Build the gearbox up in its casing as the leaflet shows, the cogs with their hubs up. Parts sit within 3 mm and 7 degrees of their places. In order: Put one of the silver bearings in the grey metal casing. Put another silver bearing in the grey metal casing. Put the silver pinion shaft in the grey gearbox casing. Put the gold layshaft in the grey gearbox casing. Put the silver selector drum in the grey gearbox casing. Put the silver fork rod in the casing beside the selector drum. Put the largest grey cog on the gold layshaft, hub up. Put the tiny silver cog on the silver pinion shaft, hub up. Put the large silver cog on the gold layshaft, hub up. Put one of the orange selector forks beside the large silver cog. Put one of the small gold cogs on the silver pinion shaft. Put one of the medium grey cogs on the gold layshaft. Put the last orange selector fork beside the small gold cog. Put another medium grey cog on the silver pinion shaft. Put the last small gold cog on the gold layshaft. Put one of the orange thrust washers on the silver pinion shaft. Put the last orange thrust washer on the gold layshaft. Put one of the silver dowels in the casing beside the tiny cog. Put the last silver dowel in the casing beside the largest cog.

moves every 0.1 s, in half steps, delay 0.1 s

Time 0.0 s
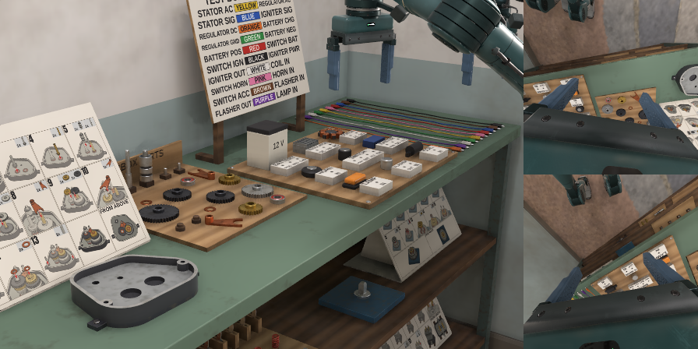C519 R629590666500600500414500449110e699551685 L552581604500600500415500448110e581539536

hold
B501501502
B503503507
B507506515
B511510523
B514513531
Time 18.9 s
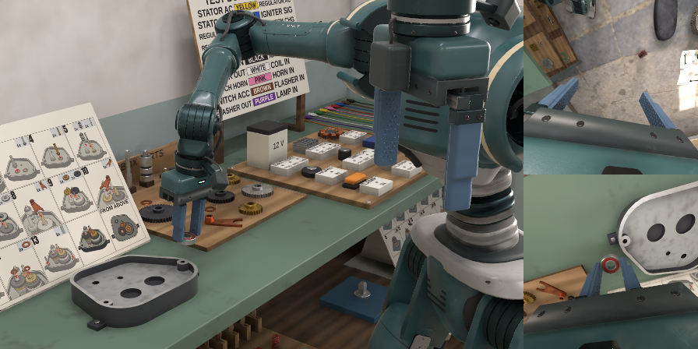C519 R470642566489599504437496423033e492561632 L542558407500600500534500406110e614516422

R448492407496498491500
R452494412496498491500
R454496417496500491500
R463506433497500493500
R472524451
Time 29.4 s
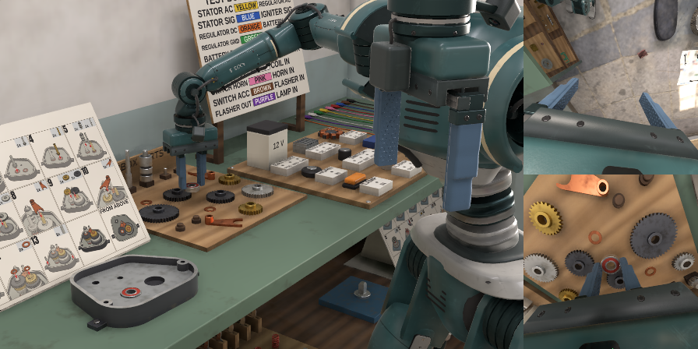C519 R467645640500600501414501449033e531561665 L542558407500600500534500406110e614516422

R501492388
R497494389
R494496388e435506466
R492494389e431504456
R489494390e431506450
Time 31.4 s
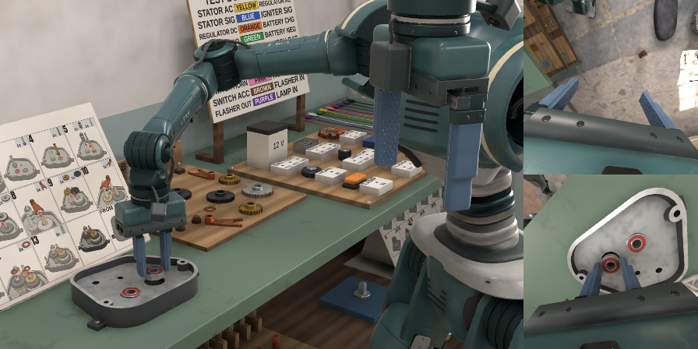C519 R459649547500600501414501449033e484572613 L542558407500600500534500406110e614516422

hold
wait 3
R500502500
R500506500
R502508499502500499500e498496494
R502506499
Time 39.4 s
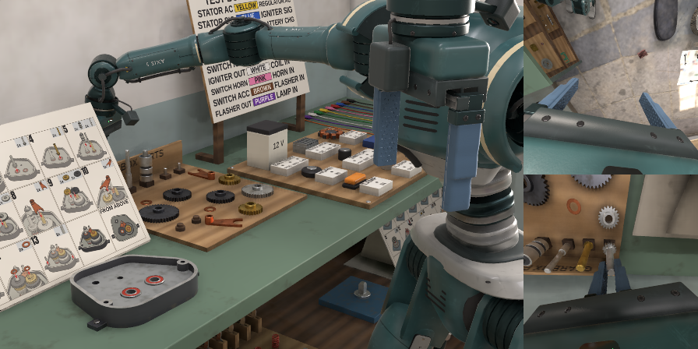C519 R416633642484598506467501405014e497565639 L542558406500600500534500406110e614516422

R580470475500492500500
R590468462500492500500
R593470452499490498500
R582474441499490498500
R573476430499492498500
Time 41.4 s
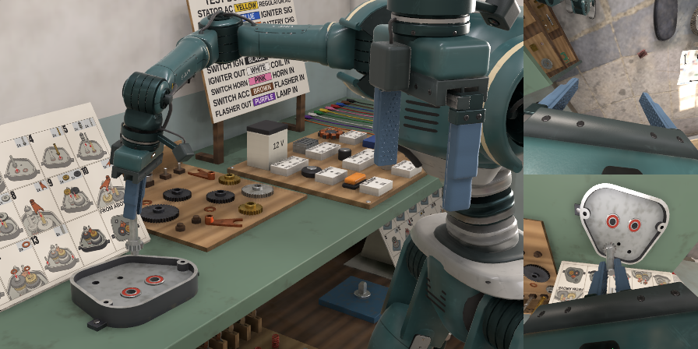C519 R449625551483598506476501403014e486560619 L542558407500600500534500406110e614516422

R505524436498510501500
R504522455498510501500
R502516473500508500500
R503512481
R502506488500502500500
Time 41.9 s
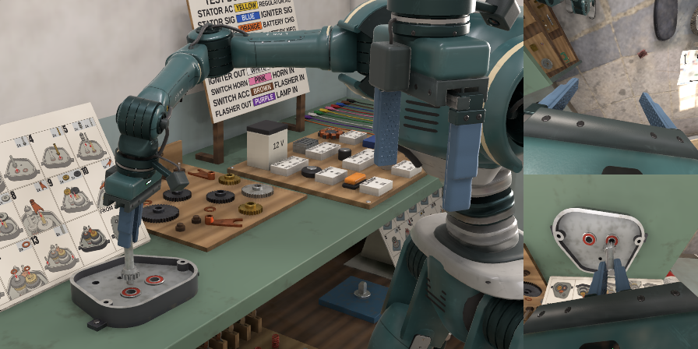C519 R450631537484598507468501405014e482563604 L542558407500600500534500406110e614516422

R500502494
R499500498
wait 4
R502500499
R502504499498500501500
R502508499
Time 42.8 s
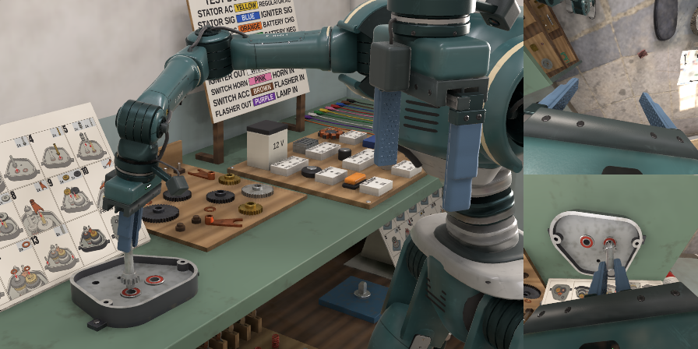C519 R450632536484598507468501405014e481564602 L542558407500600500534500406110e614516422

R500506500
hold
R502502499
R502504499
R500504500
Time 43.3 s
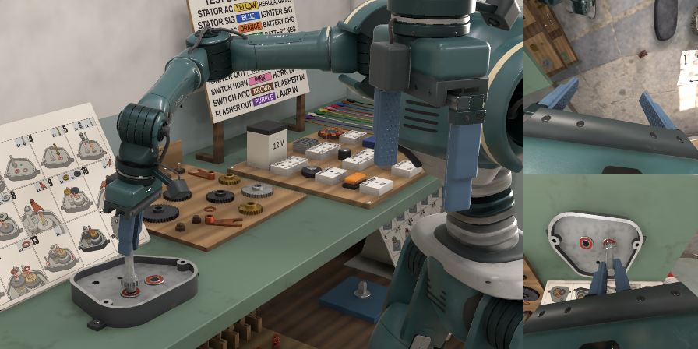C519 R450634536483598506468500405014e481565602 L542558407500600500534500406110e614516422

R500504500
R500506500
R500506500
R500506500
R500506500
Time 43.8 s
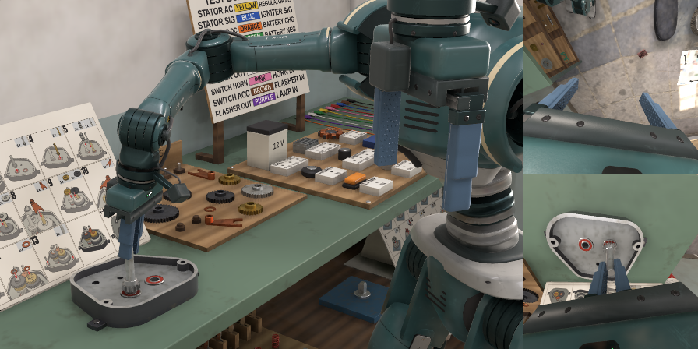C519 R450635536483598506468500405014e482566602 L542558407500600500534500406110e614516422

hold
hold
R500500500500500500510
R500500500500500500509
hold
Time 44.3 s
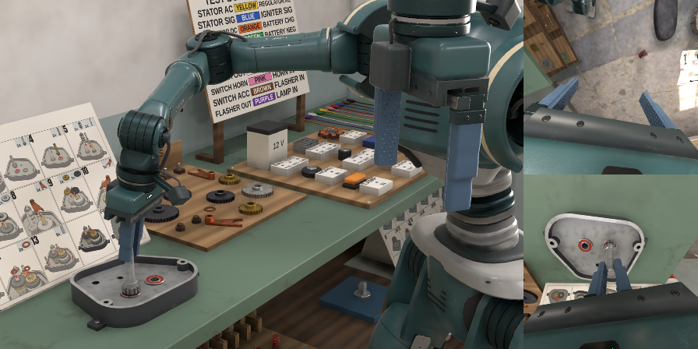C519 R450636536483598506468500405020e482566602 L542558407500600500534500406110e614516422

hold
R500498500
R500484500
R501466502
R501456508500502500500
R505456517
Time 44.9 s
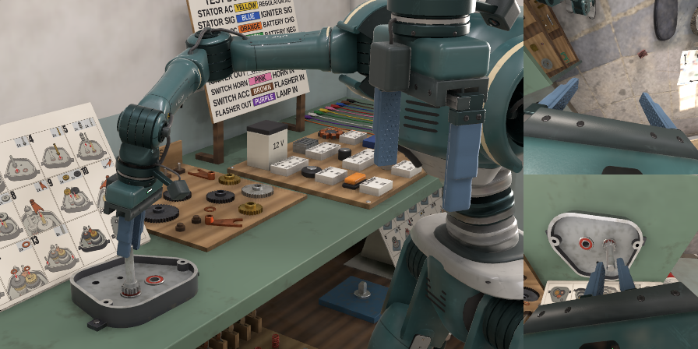C519 R450632536483598506468500405023e481564603 L542558407500600500534500406110e614516422

R509470539500504500500
R515488561500504500500
R520498582500506500500
R523500596500508500506
R525500602500508500500
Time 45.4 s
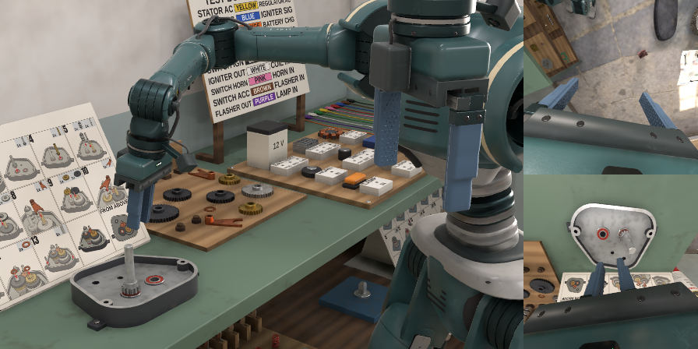C519 R454626549483598506464500407023e484561616 L542558406500600500534500406110e614516422

R524500604502508499500e545490592
R521500606502508499500
R516500606502508499500
R510500606502508499500
R502500607502508499500
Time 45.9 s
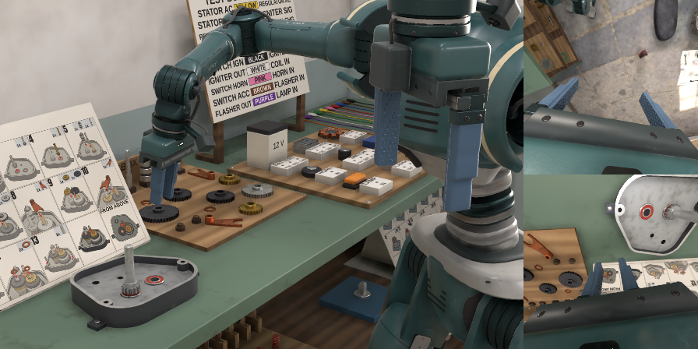C519 R460626577484598507457500410029e498560641 L542558407500600500534500406110e614516422

R490500605499510498500
R482500606499510498500
R471502606502510499500
R463502601503508501500
R453500594500508500500
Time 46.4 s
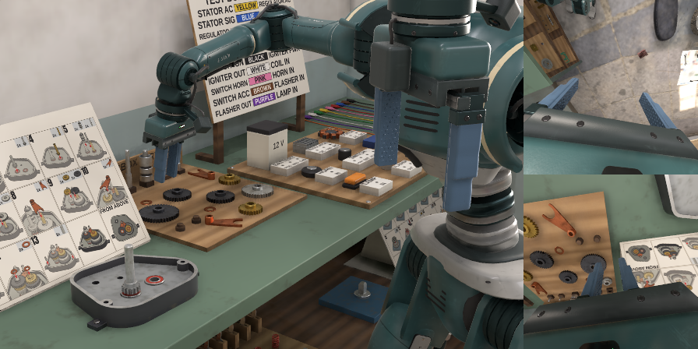C519 R457626606485599509450500414029e514560656 L542558407500600500534500406110e614516422

R445498593500510500500
R438500587502508499500
R433500585503508501500
R430500578501508502500e472496483
R427500576500508500500e465496477
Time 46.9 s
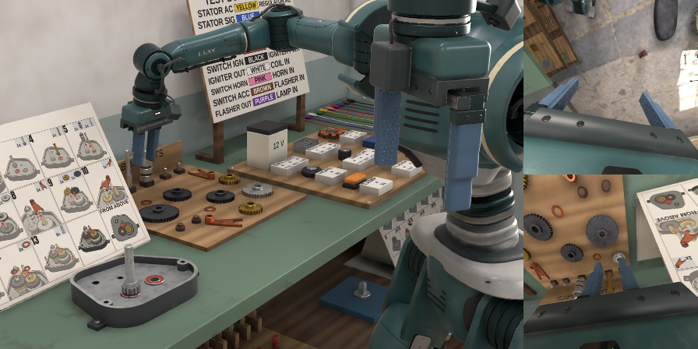C519 R442626631486599510443501418029e516561657 L542558407500600500534500406110e614516422

R430500573500508500500e458498469
R433500570501508502500
R445506556
R460516540503504501500
R477530522
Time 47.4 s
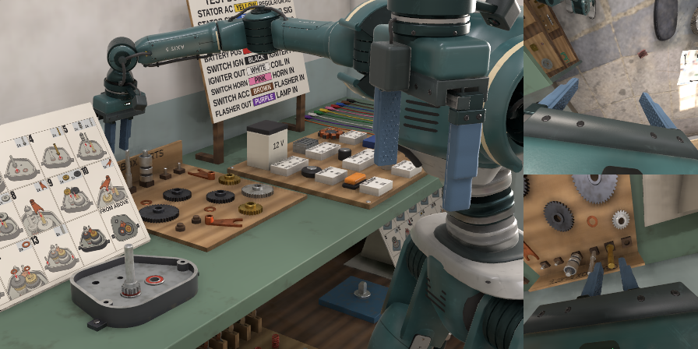C519 R424627650487599511438500422029e505561649 L542558407500600500534500406110e614516422

R490542508
R496540501500500500500
R499528498
R499518498
R500512500
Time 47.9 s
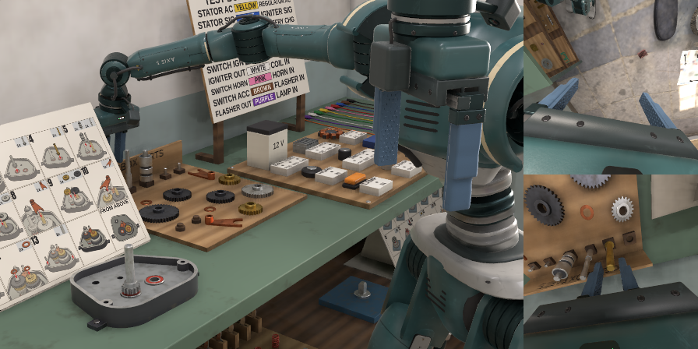C519 R421635653487599511437501422029e501564644 L542558407500600500534500406110e614516422

hold
hold
hold
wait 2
R500500500500500500471
hold
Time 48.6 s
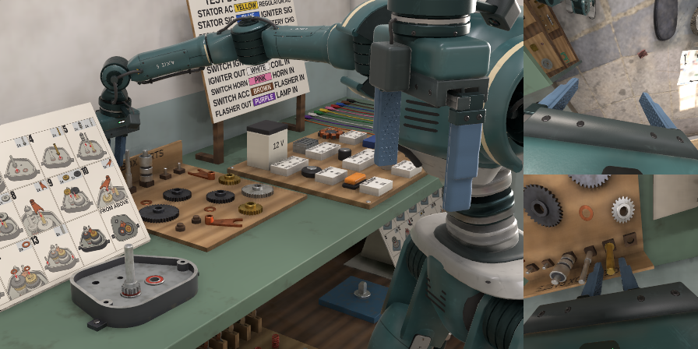C519 R421637653487598512437501422029e501565644 L542558407500600500534500406110e614516422

hold
hold
hold
hold
R500494500
R500482500
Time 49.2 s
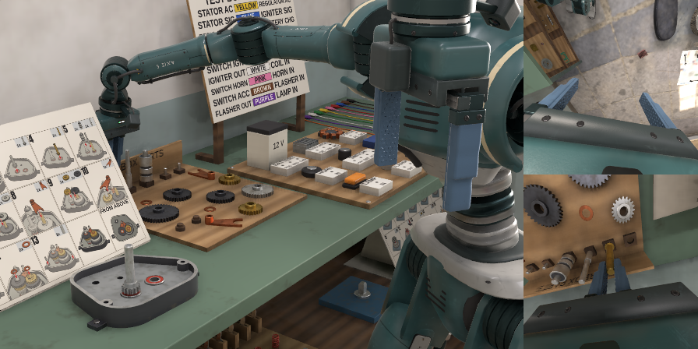C519 R421637653487598512437501422013e501565644 L542558407500600500534500406110e614516422

R505468496
R513462490
R527466476
R544478463
R555486448
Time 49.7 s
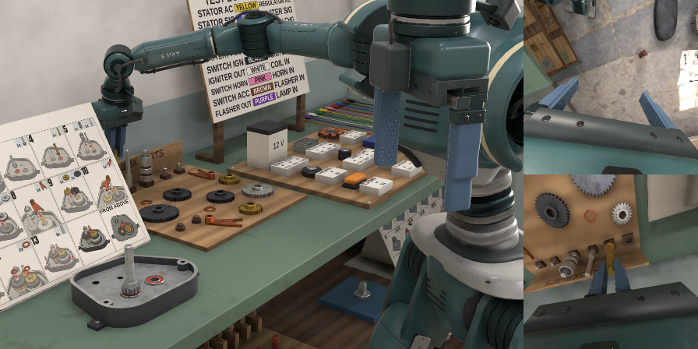C519 R424630651487598512437501422013e505562648 L542558407500600500534500406110e614516422

R566488433
R568490421
R565490414
R559490410
R552492408
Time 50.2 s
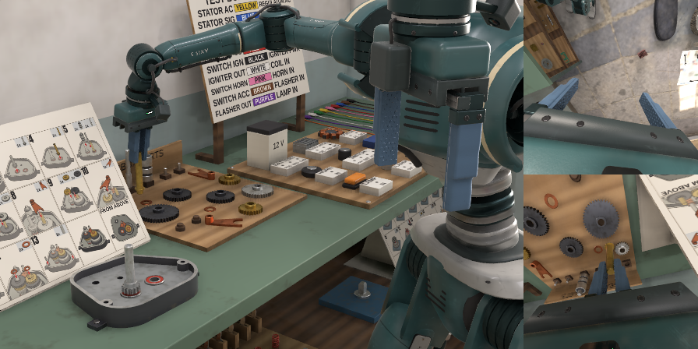C519 R441627632487598512437501422013e515560656 L542558407500600500534500406110e614516422

R545494402
R537494399e471494481
R530494398e461492472
R524494398e454494465
R519496396e445498455
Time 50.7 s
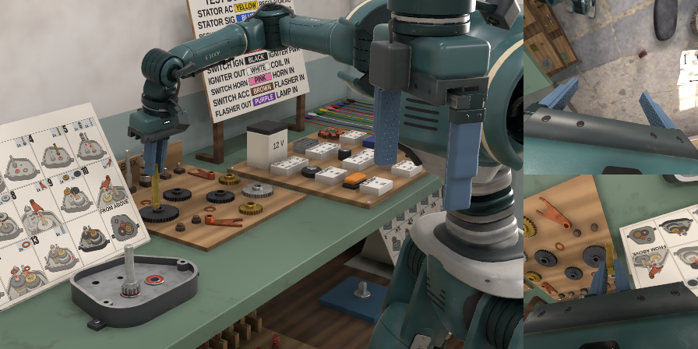C519 R452625606487598512437501423013e510560653 L542558407500600500534500406110e614516422

R514496393e445498444
R511496392e442496435
R510496395e445496432
R510498395e447500426
R510496395e451502420
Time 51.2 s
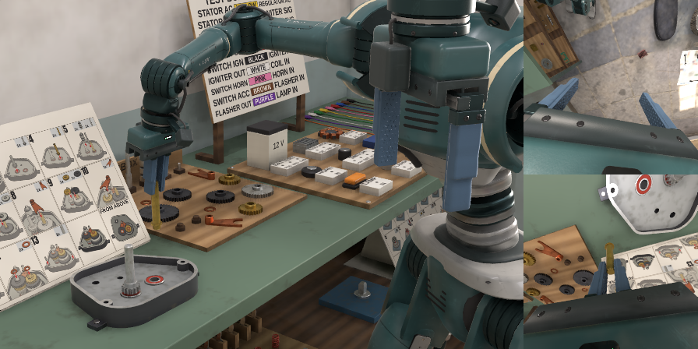C519 R456624577487598512437501423013e495559637 L542558407500600500534500406110e614516422

R509498399e458502422
R510502406e465502423
R508512424e474504435
R505526447
R503532469
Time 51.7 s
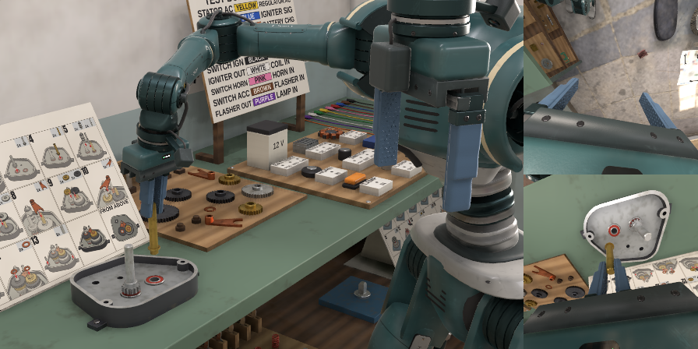C519 R458625552487598512437501423013e484559616 L542558406500600500534500406110e614516422

R500528485
R500520494
R500514500
R500508500
R500502500
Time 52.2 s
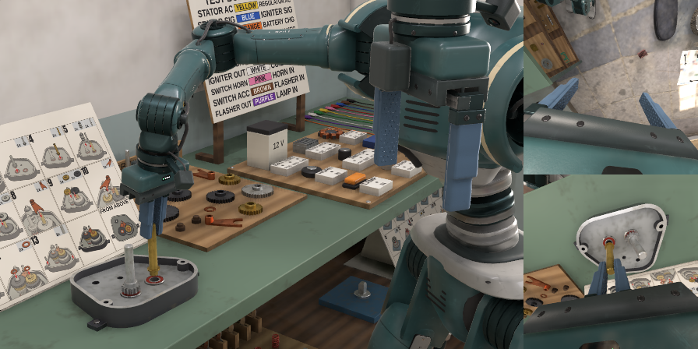C519 R458631547487598512437501422013e483563612 L542558407500600500534500406110e614516422

hold
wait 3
R500500500
R502504499
R502506499
R500506500498500501500
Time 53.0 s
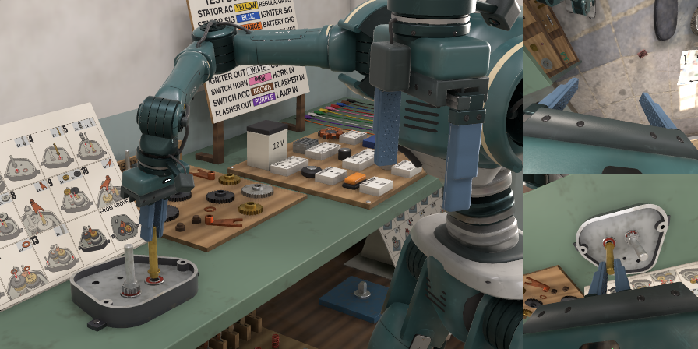C519 R459633547487598512437501422013e483563612 L542558407500600500534500406110e614516422

R500504500
hold
R500502500
R500504500
R500506500
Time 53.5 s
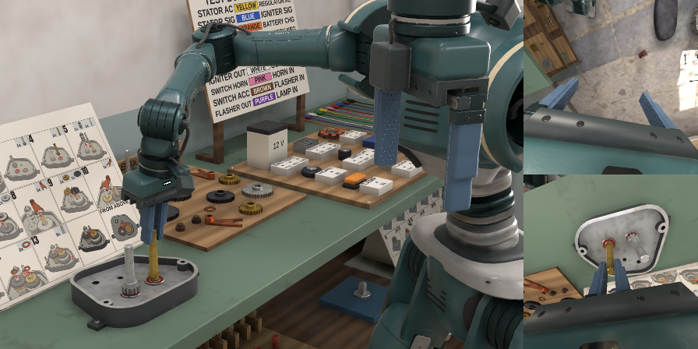C519 R458634547486598511437500422013e483564612 L542558407500600500534500406110e614516422

R500506500
R500508500
R500508500
R500506500
hold
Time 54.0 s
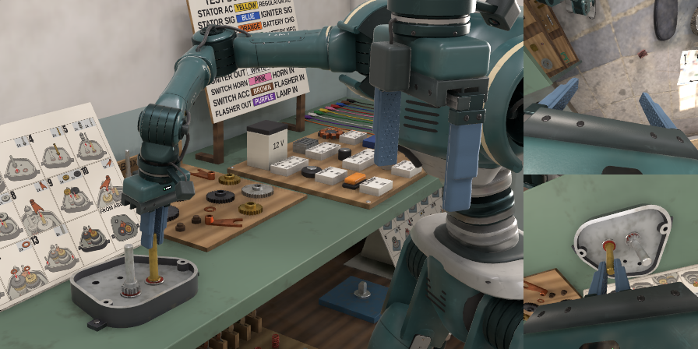C519 R458636547487598511437500422013e483565612 L542558407500600500534500406110e614516422

hold
R500502500500500500510
R500502500500500500509
hold
hold
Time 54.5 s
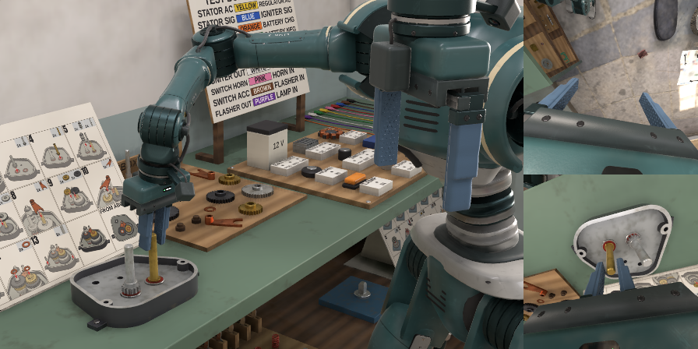C519 R458636547486598511437500423022e483565612 L542558407500600500534500406110e614516422

R502496499
R500482500
R499466503
R499456509
R499454520500502500500
R498470544499506498500
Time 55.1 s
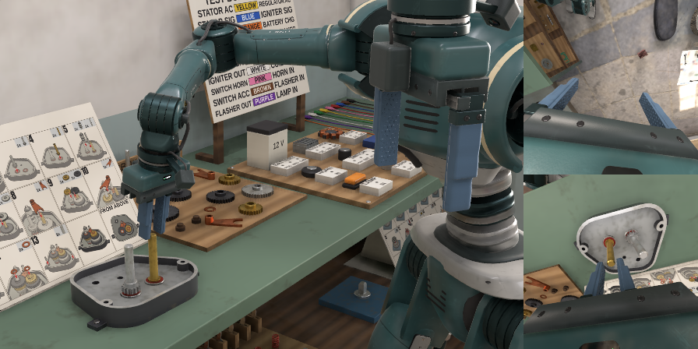C519 R458630548486598511437500423022e484562613 L542558406500600500534500406110e614516422

R495490564499508498500
R494500587499510496500
R495502601499512496521
R494502608497512497500
R494500608497512497500
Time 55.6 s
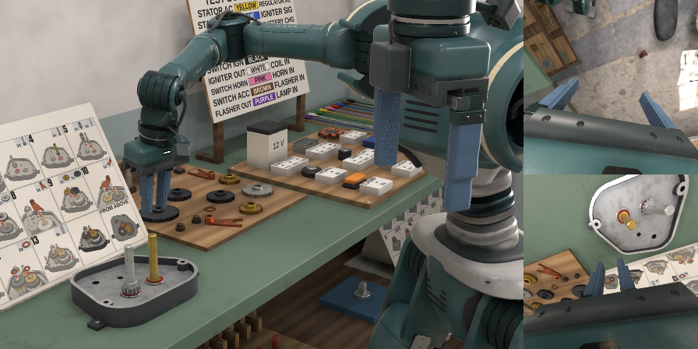C519 R457626567489599511431500428027e490561630 L542558407500600500534500406110e614516422

R494500608499512496500
R494502610499512496500e557494568
R494502608497514497500e558494559
R492500609497514499500e557498552
R490502610499512498500
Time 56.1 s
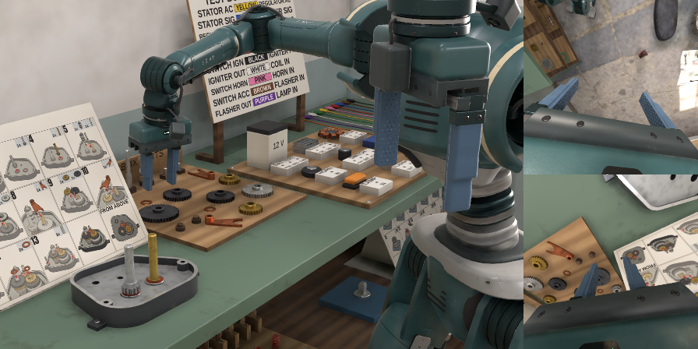C519 R456626596493599508423500436043e506560649 L542558407500600500534500406110e614516422

R489502608497512497500
R485502609497514497500
R483502608497514497500
R479502605497512499500
R475502605497512499500
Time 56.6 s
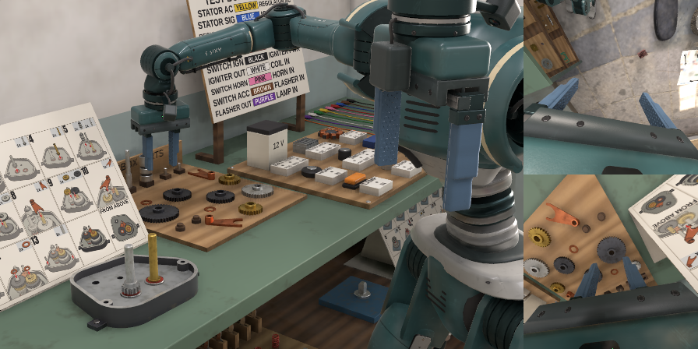C519 R453627626497600505416500446043e519560659 L542558407500600500534500406110e614516422

R471502606497514497500
R470504602497512497500
R467504601497512499500
R464504598497512499500
R463504592499512498500
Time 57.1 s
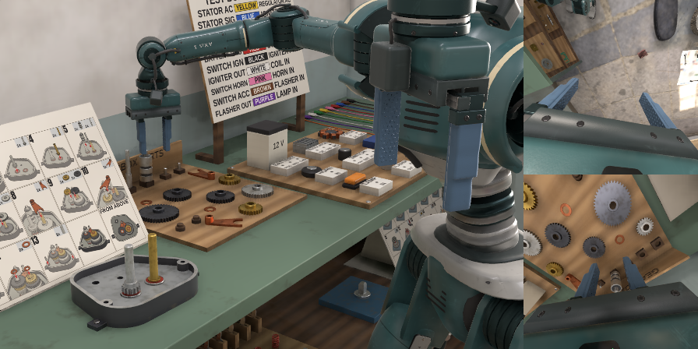C519 R445628654499600502410500457043e519561659 L542558407500600500534500406110e614516422

R463506581499510498500e447500465
R472516560500508500500
R480528540501506502500
R490542519500502500500
R495546504
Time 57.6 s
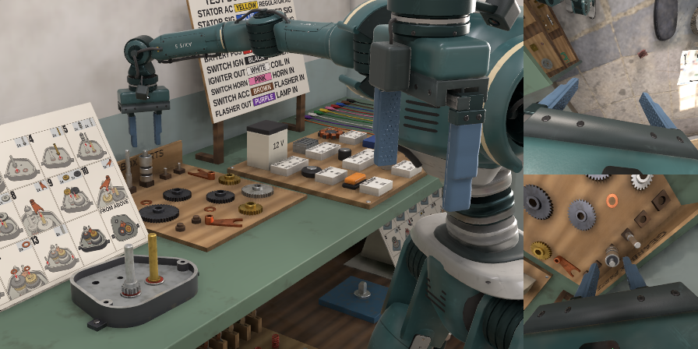C519 R438631674500600500406500465043e507563651 L542558406500600500534500406110e614516422

R498540501
R500530500
R500520500
R499512498
hold
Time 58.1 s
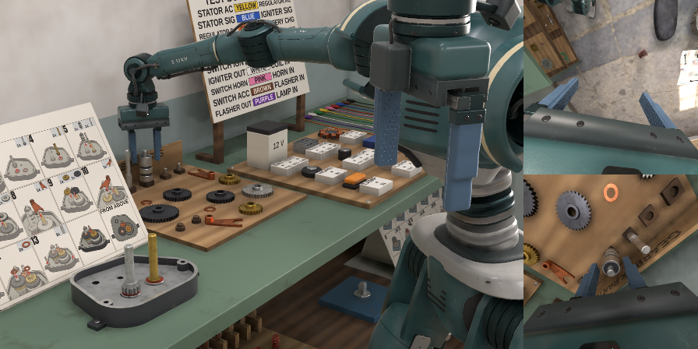C519 R437640674500600500407500464043e504567647 L542558407500600500534500406110e614516422

R500502500
hold
hold
hold
R500500500500500500460
R500500500500500500460
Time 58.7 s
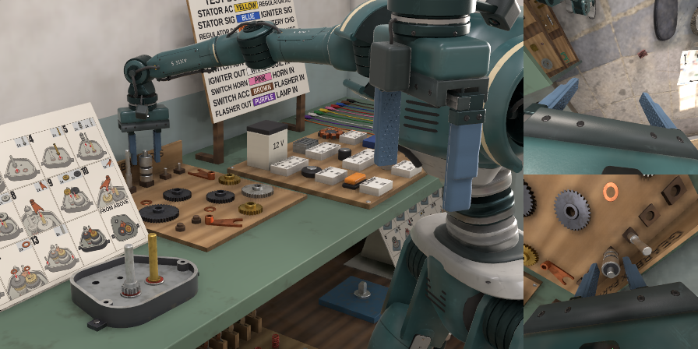C519 R437641674500600500407500464043e504568647 L542558407500600500534500406110e614516422

R500500500500500500460
R500500500500500500467
hold
hold
R500492500
R500480500
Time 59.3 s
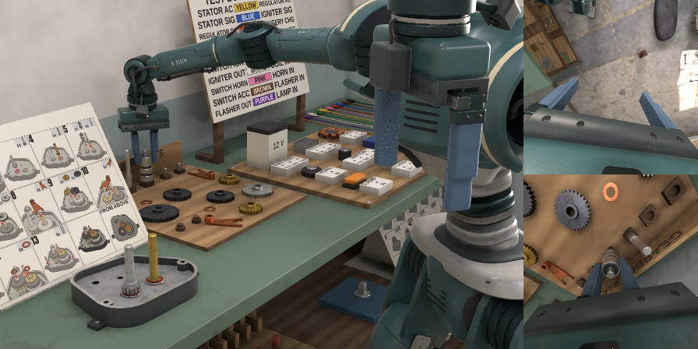C519 R437641674500600500407500464029e504568647 L542558407500600500534500406110e614516422

R501468497
R504460490
R511462474
R523476454
R532488434
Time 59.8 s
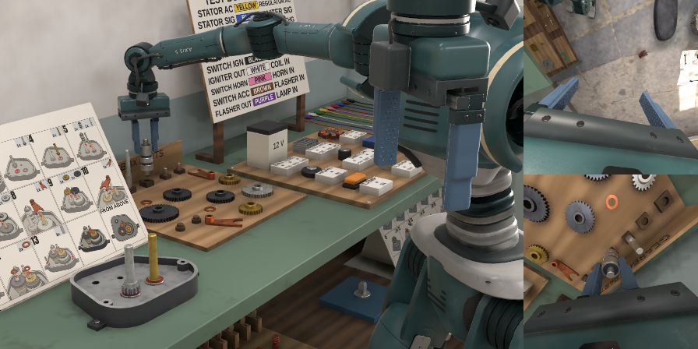C519 R439633670500600501406500465029e508564651 L542558407500600500534500406110e614516422

R540492417
R544492405
R547492402
R547492402
R544492401
